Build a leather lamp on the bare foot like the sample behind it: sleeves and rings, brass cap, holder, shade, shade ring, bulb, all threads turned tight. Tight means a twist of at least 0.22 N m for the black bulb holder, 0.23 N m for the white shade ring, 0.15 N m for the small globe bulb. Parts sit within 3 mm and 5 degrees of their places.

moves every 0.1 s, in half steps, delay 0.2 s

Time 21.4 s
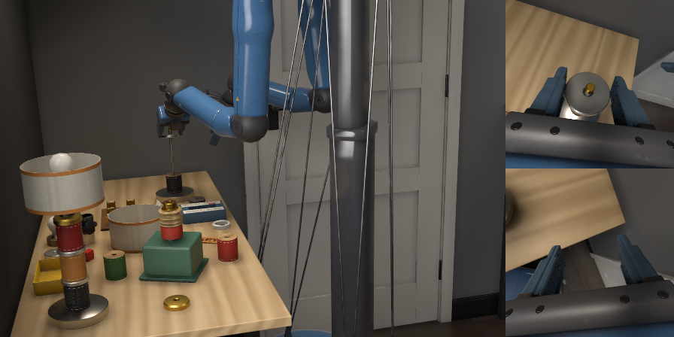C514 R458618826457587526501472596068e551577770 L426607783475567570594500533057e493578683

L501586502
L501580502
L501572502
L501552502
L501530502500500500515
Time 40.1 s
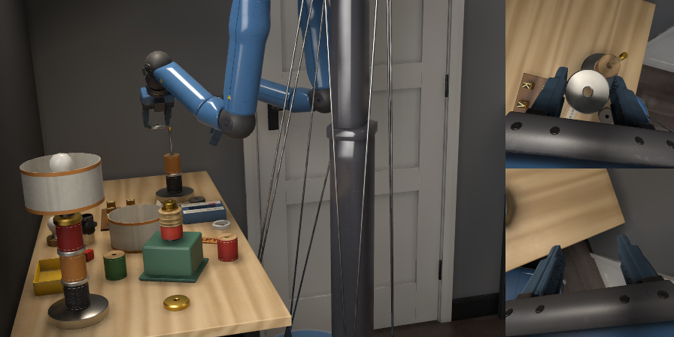C514 R458618826457587526501472596068e551577770 L419590766484584553596500528056e484576688

L503498503502502501500
hold
hold
L506498518
L512500540
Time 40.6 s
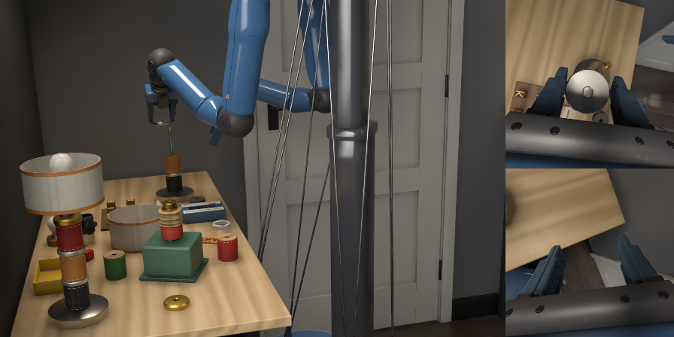C514 R458618826457587526501472596068e551577770 L422589770486583554597500525056e483576690

L517502554
L518506556
L512516540
L506526518
L503524503
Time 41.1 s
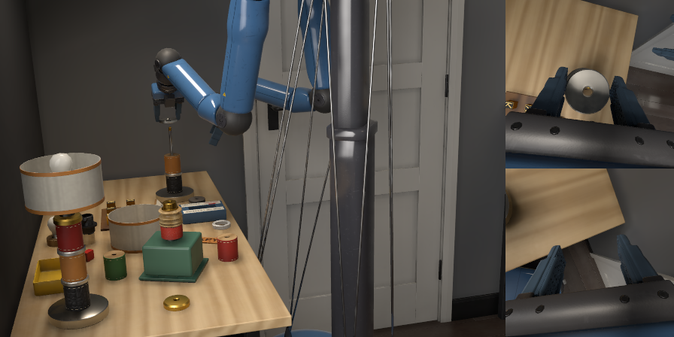C514 R458618826457587526501472596068e551577770 L426590782486583554597500525056e482575695

L501520498
L501526498
L500536500
L502554501
L500570500
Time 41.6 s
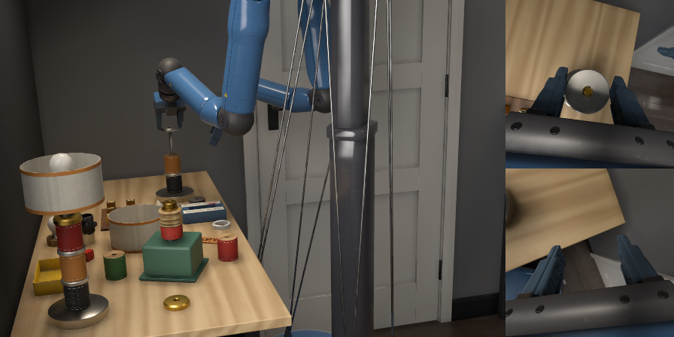C514 R458618826457587526501472596068e551577770 L426598783486583554597500525056e483576694

L501570498
L501560498
L501542498
L500524500500500500516
L500510500
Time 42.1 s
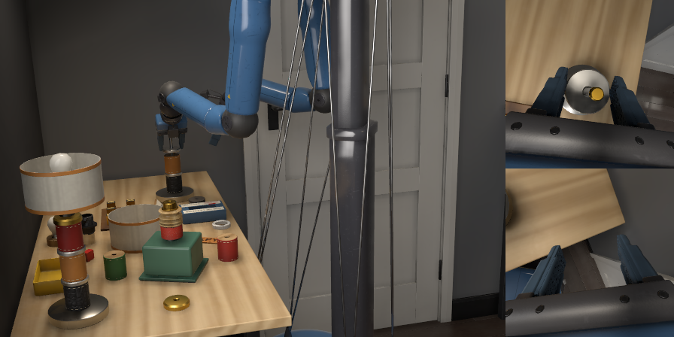C514 R458618826457587526501472596068e551577770 L426615783486583554597500525055e486576691

hold
hold
hold
hold
hold
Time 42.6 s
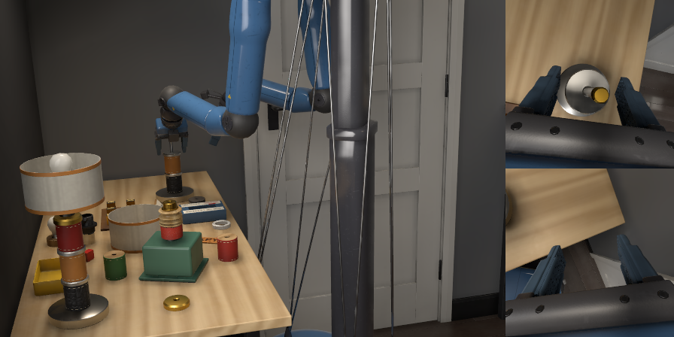C514 R458618826457587526501472596068e551577770 L426617783486583554597500525071e486576691

hold
R503502480498496499506 L505484489
R506506454497492497500 L507464475
R509510426495488497500 L501452457498496499500
R509512403492484498500 L491450440496492501500
R505514394490480497500 L472464425491486502500
R501514393490480497500 L454480414489478501500
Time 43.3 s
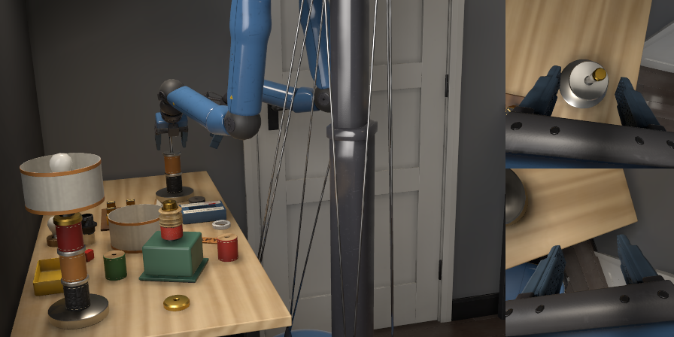C514 R459620816457588521495474597073e556576770 L426611777486583554597500526071e488577688

R495516393490480497500 L445490409487476501500
R486516395488478499500 L443492409487474501500
R478516395488478499500 L443490409489474503500
R467514396490478499500 L443488409488474505500
R458514398488478499500 L443488409488474505500
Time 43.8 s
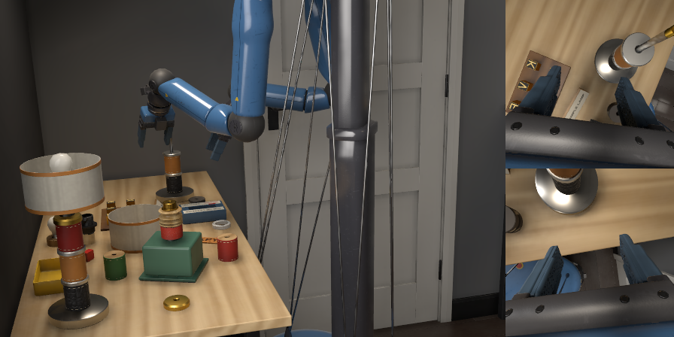C514 R457625784457590503474484595074e562575777 L413604751474588540589505546071e490578683

R451514402488480499500 L444488407490474506500
R446514407490480499500 L444488407492474508500
R440514412490480497500 L443488409492474508500
R437512415488480497500 L445488409492474508500
R440510422490480497500 L450488415494476509500
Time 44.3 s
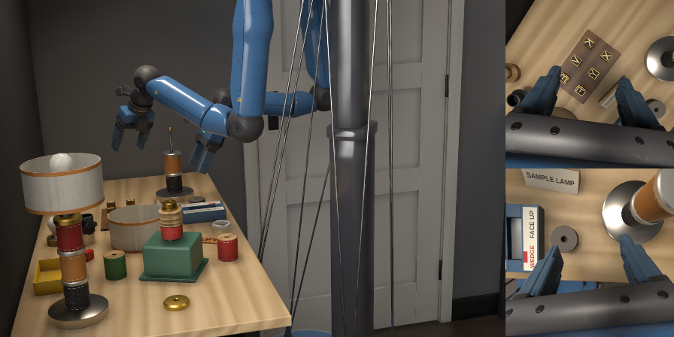C514 R446628760458590488458492590074e549577780 L399601728462589526576514564071e489578682

R451508442492486498500 L461492434494482507500
R466504464494492498500 L474494456497488505500
R484502483498494499500 L487496478497494503500
hold
hold
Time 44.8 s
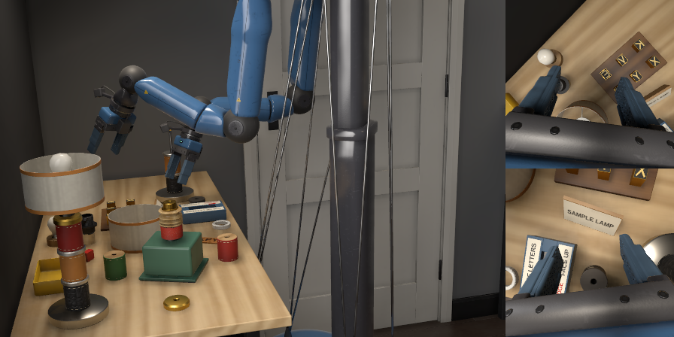C514 R432631742463590476445500583074e531578776 L387599708453587514561521576071e486577681

hold
hold
hold
B499501501
B494504506
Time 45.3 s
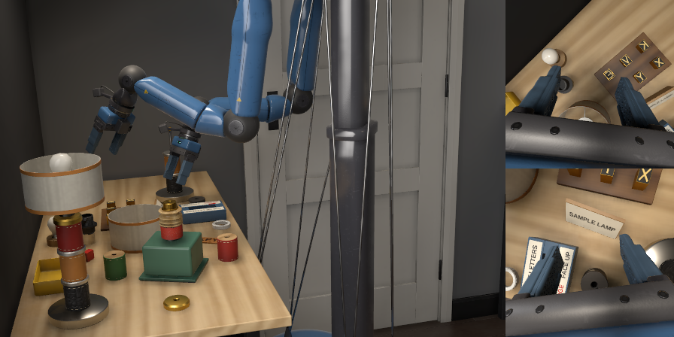C514 R431631741464590475444500583074e530577776 L386598708452587513561522576071e486577681

B487509513
B480514520
B474518525
B469521530
B465524535
